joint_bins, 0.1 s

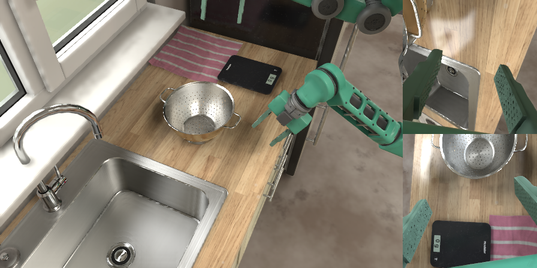R joints -11 33 59 34 153 157 -131, 550 13 1234, -6 58 -81, 99 11 1, 104. L joints 5 -52 45 133 33 -116 -77, 339 287 1048, 51 14 -85, -82 35 -44, 64. Torso joints 345. Base. Camera 300 1019 1886, 20 -62 -76, -96 -29 -1

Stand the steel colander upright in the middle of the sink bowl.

128 128 128 128 128 128 128 255 118 133 142 113 131 113 158 157 128 128 128 128
